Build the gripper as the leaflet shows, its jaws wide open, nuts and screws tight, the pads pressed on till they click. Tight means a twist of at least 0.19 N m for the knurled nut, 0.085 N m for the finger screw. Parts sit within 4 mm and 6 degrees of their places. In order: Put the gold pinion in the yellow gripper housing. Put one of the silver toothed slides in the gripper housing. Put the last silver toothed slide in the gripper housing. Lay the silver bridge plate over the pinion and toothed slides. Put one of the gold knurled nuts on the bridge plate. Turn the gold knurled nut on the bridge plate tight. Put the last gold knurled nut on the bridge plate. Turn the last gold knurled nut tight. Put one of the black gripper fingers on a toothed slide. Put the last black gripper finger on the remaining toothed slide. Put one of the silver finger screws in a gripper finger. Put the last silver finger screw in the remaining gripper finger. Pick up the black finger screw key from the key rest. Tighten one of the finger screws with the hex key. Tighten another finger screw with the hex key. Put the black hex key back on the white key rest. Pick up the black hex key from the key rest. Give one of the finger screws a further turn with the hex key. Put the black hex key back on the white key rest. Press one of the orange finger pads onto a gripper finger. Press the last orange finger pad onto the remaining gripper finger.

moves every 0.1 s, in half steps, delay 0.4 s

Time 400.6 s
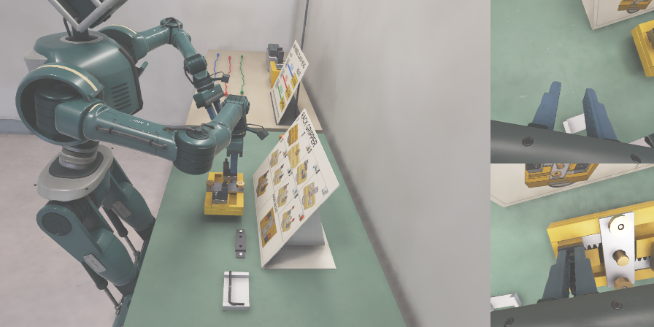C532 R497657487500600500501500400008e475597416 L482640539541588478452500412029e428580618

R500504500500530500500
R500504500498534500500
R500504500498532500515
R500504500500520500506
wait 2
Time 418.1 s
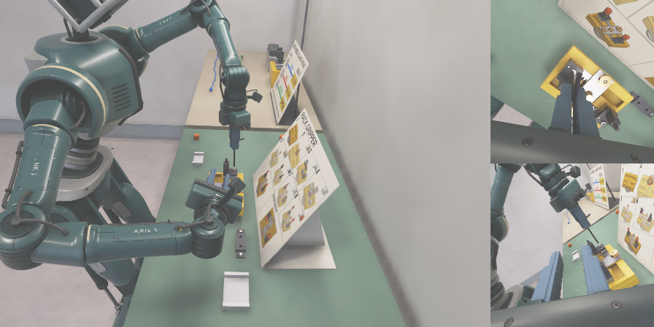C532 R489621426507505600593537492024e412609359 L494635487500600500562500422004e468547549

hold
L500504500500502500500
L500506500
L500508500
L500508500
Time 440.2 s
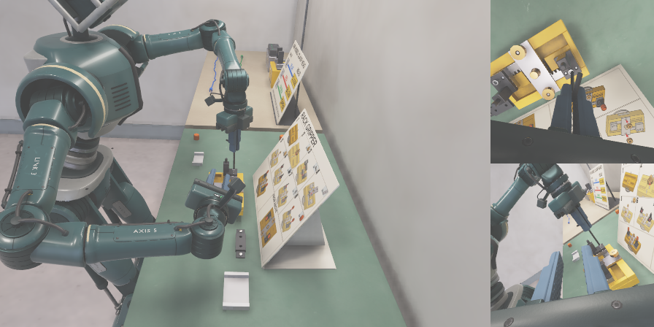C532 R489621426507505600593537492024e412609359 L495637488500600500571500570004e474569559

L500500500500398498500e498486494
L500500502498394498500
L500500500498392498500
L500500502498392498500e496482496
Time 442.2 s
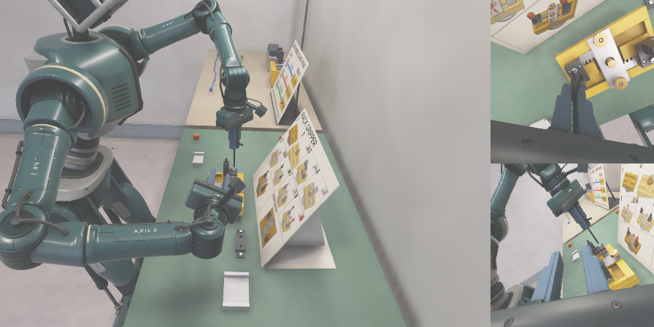C532 R489621426507505600593537492024e412609359 L494635488500600500451500413004e470553553

L500498502498392498500
L502498500498394498500
L502500500498394498500
L500500500500400498500
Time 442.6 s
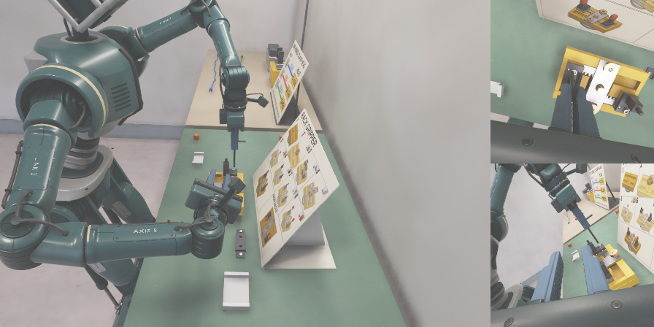C532 R489621426507505600593537492024e412609359 L494636488500600500520500402004e468549551

L500502500500438500500
L500508500
L500510502
L500510502500500500500
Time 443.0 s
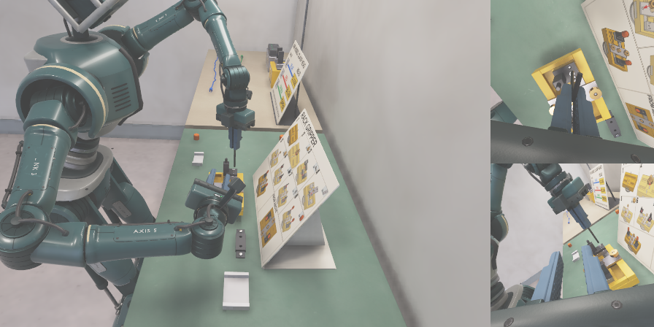C532 R489621426507505600593537492024e412609359 L494636488500600500589500455004e464542545

hold
hold
hold
L500502500500542500500
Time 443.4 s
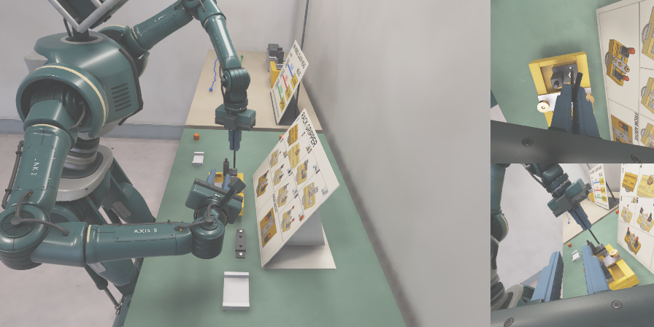C532 R489621426507505600593537492024e412609359 L494637488500600500593500463004e464542544

L500502500500584502500
L500504500502598502500
L498504500502600502500e512520516
L498504500502600502500
L498504500502598504500
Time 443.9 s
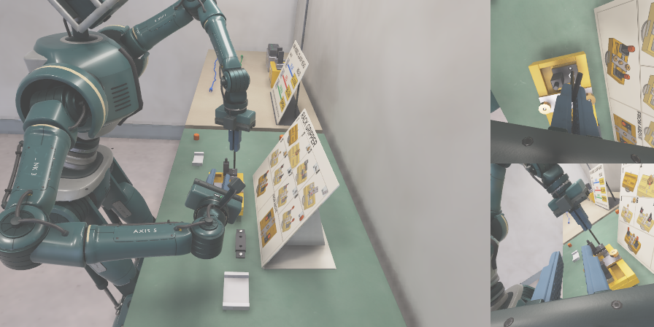C532 R489621426507505600593537492024e412609359 L494637488500600500588500452004e465543545

L498504500502598504500
L500504500500600502500
L498504502500600502500
L498504502502600504500
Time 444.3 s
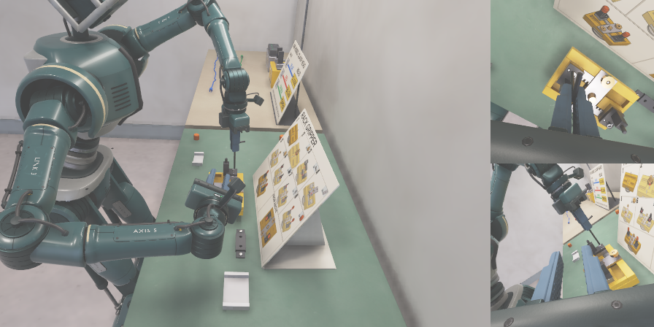C532 R489621426507505600593537492024e412609359 L494637488501600500531500405004e468548549

L498506500502600504500
L500506500502600504500e506520508
L498506500502600502500
L498506502502598502500
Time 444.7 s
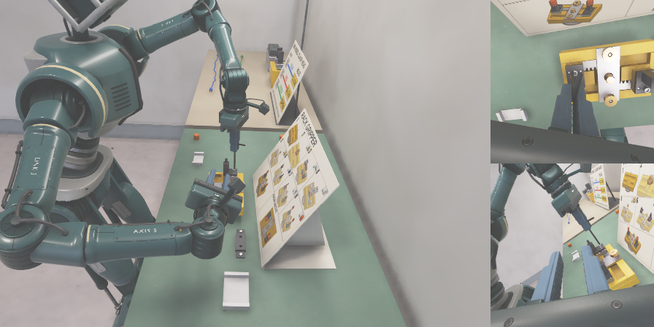C532 R489621426507505600593537492024e412609359 L494637488501600500450500414004e471554554

L498506502502598504500
L498506502502600504500
L498506500502600504500
L498506500502600504500e504514504
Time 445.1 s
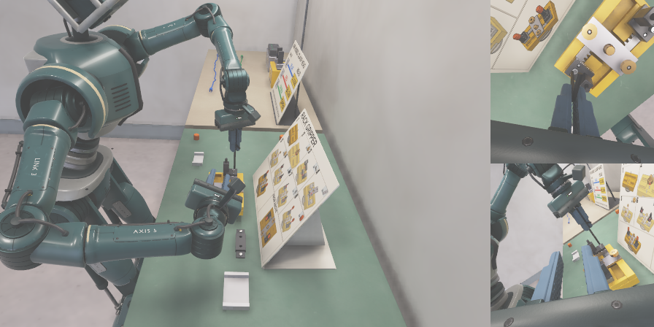C532 R489621426507505600593537492024e412609359 L495637488501600500404501471004e472558556

L498506500502600504500
L498506502502600504500
L498506502502600504500
L498506502502598504500
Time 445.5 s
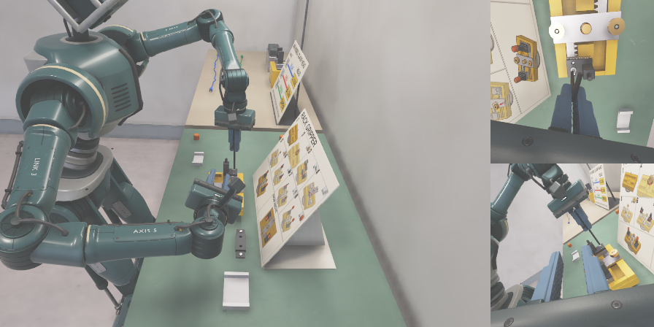C532 R489621426507505600593537492024e412609359 L495637488501600500407501536004e473562557

L498506502502598502500
L498506500502596502500
L498506500502578502500e502506498
L498506502502558502500
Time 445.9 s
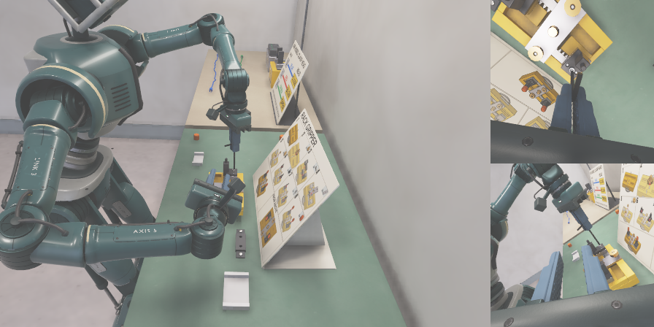C532 R489621426507505600593537492024e412609359 L495637488500600499465501594004e474566558

L498506502502548502500
L498506502502546502500
L498506502502546502500
L498506502502546502500
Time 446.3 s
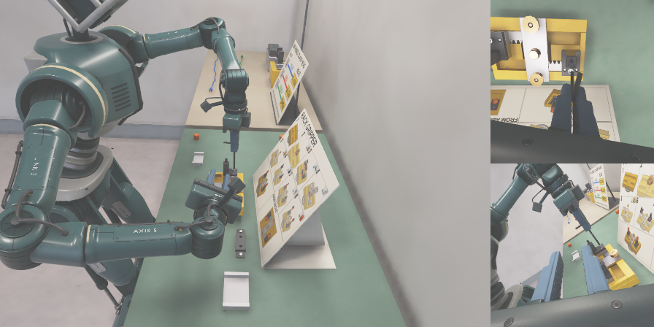C532 R489621426507505600593537492024e412609359 L495637488501600499523500597004e474567559

L498506500502546502500
L498506500502542504500
L498506502502526502500
L498506502502510502500
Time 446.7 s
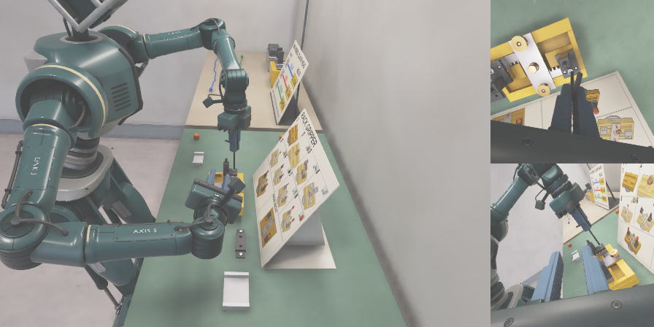C532 R489621426507505600593537492024e412609359 L495637488501600499556500583004e474569559

hold
hold
L498506502502514502500
L498506502502528502500
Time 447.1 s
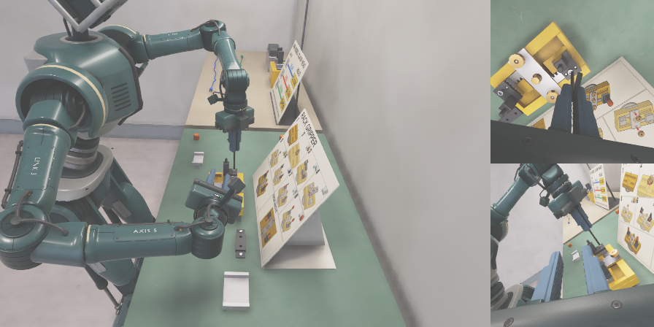C532 R489621426507505600593537492024e412609359 L495637488501600499576500564004e474570559

L498506502500532502500
L498506502500530502500
L498506500502518500500
hold
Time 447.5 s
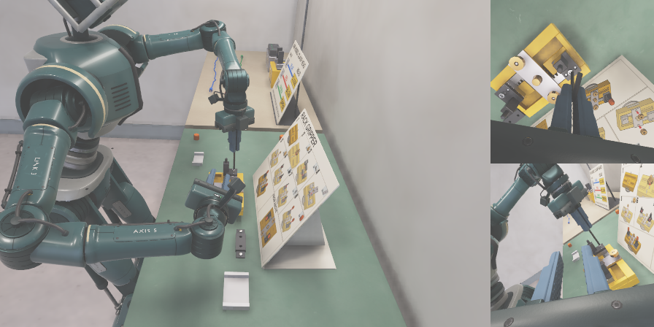C532 R489621426507505600593537492024e412609359 L495637488500600500582500558004e475570559

hold
L498506502500500502500
hold
hold
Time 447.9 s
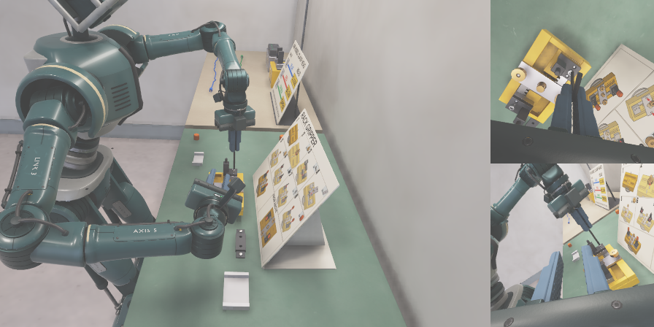C532 R489621426507505600593537492024e412609359 L495637488501600500590499543004e475571559

L498504502
L498498502
L498490500500494502500
L500488500500458500500
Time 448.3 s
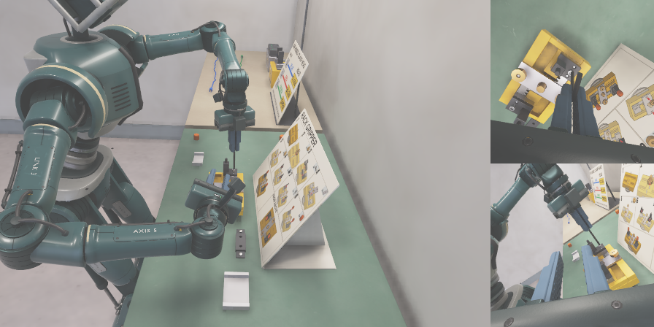C532 R489621426507505600593537492024e412609359 L495637488501600500590499543004e475571560

L500494500500420498500e498484494
L500500500500406498500
L500500500498404498500
L500500500498402498500e496484500
L500500500498408498500
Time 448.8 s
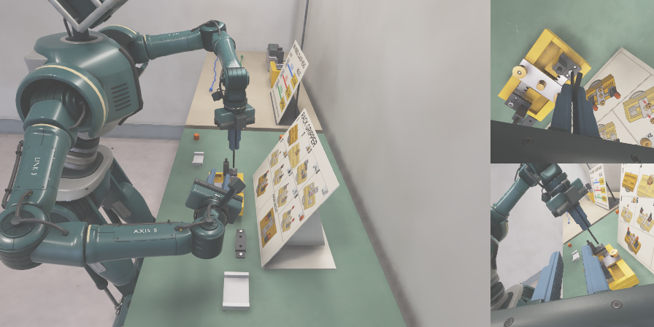C532 R489621426507505600593537492024e412609359 L494636488500600500584500555004e474570560

L502504500500444500500
L500508500500482500500
L500512500
L500510500500500500500
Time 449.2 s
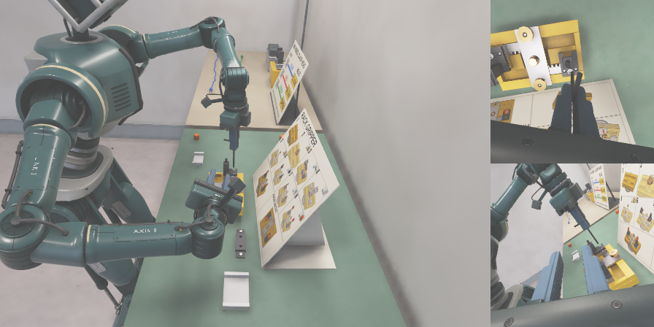C532 R489621426507505600593537492024e412609359 L494636488500600500525500597004e474566559

L500506500
hold
hold
L500506502500512500500
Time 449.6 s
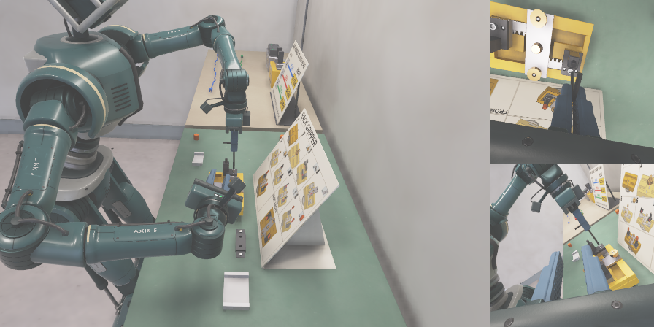C532 R489621426507505600593537492024e412609359 L494637488500600500501500600004e474566558

L500506502500524500500
L500506500500528502500
L500506500500528502500
L498506500500518500500
hold
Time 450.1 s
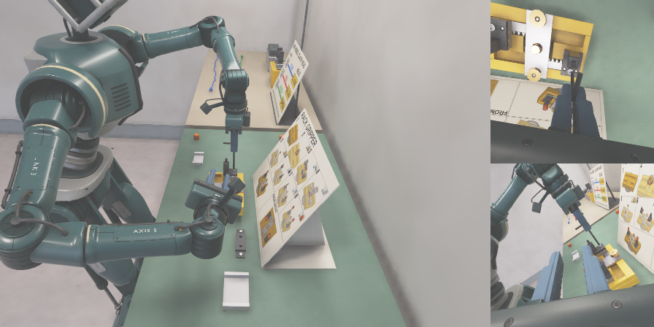C532 R489621426507505600593537492024e412609359 L494637488500600500504500600004e474566558

L500506500500502502500
hold
hold
L498506500500518500500
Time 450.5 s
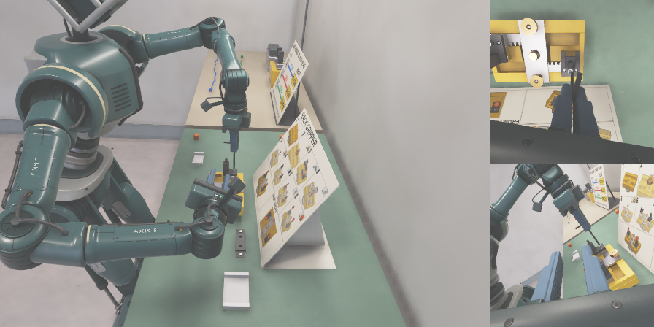C532 R489621426507505600593537492024e412609359 L495637488501600500521500598004e474567559

L498506500500536500500
L498506500502544502500
L498506500502542502500
L498506502500526502500
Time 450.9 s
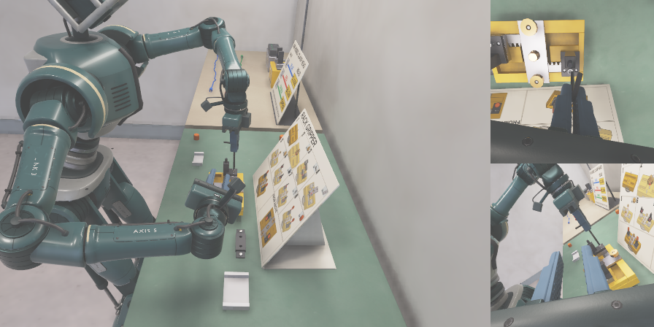C532 R489621426507505600593537492024e412609359 L495637488500600500523500597004e474568559

L498506502
hold
hold
L498506500502516502500
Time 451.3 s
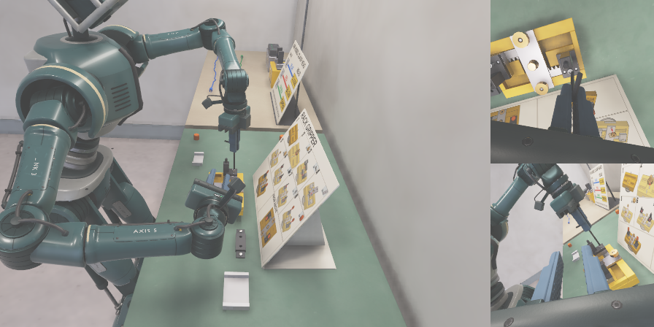C532 R489621426507505600593537492024e412609359 L495637488501600500550499587004e474569559

L498506500502532502500
L498506500502538502500
L498506502502536502500
L498506502500522502500e500498500
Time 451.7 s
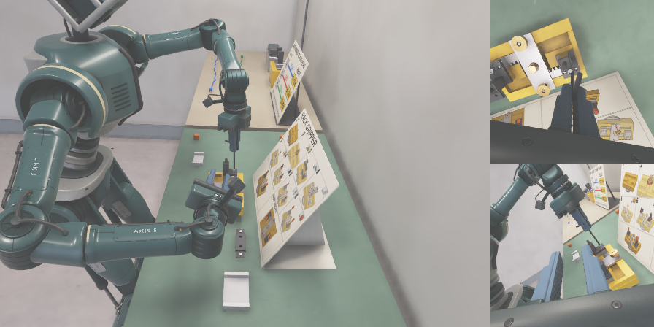C532 R489621426507505600593537492024e412609359 L495637488501600499553500585004e474569559

L498506502500508502500
hold
hold
L498506502502520502500
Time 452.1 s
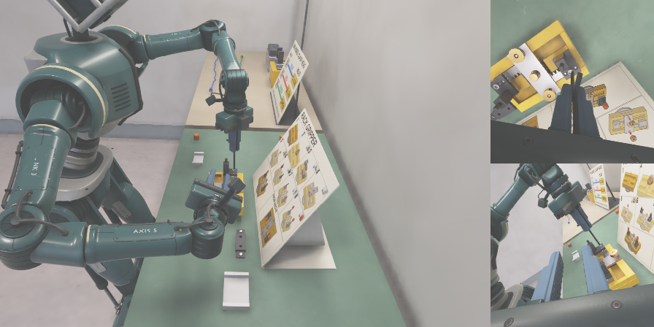C532 R489621426507505600593537492024e412609359 L495637488501600500571499571004e474570559

L498506502502538502500
L498506500502544502500
L498506500502542502500
L498506502502526502500
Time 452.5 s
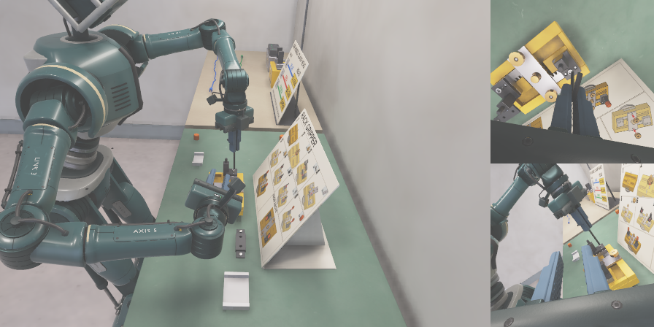C532 R489621426507505600593537492024e412609359 L495637488501600499574500567004e474569559

L498506502500510502500
hold
hold
hold
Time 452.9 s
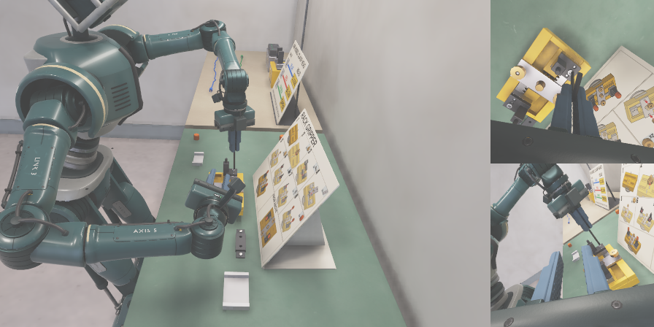C532 R489621426507505600593537492024e412609359 L495637488501600500590499544004e475570559

L498504500
L498496500
L498490502500494502500
L500490500500460500500
L500496500500422498500
L500498500500404498500e498486494
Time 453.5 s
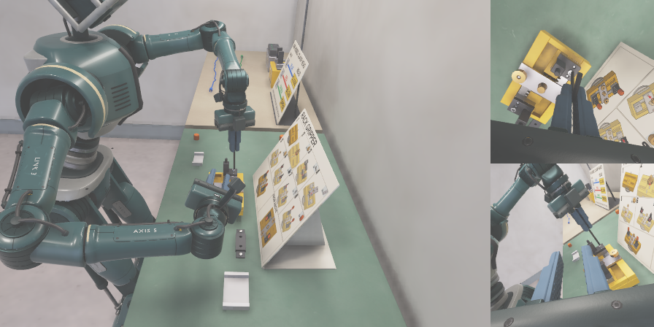C532 R489621426507505600593537492024e412609359 L495637488501600500591499540004e475570559

L500500500498402498500
L500500500498402498500
L500500502500410500500e498488496
L500504500500444500500
